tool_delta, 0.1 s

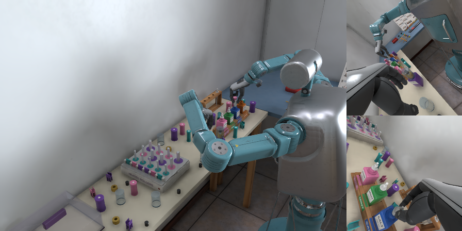R 332 839 1583, -3 100 1, -98 -3 17, 1, tips 15 36 125, 16 58 125, 7 45 64. L 125 786 1209, 0 100 0, -60 0 -80, 52, tips 15 -14 125, 21 -81 126, 4 -80 126. Base. Camera 1784, -1 50 86, 100 2 0

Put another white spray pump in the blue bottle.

R500500512500500500499t501506498i500494499m500500500 L500500500500500500501t500500500i500500500m500500500 B500500500
